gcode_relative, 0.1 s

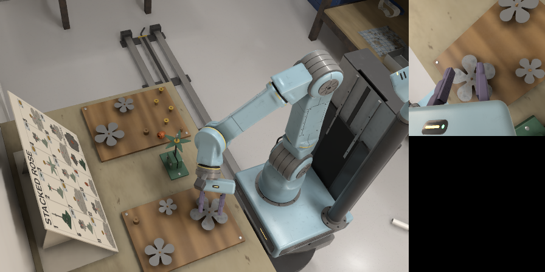R 439 101 63, 36 62 -70, 86 -51 -1, 42. Camera 799 595 1166, -34 -52 -79, -90 41 11

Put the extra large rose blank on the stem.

G91 G1 X1.3 Y3.1 Z-3.8
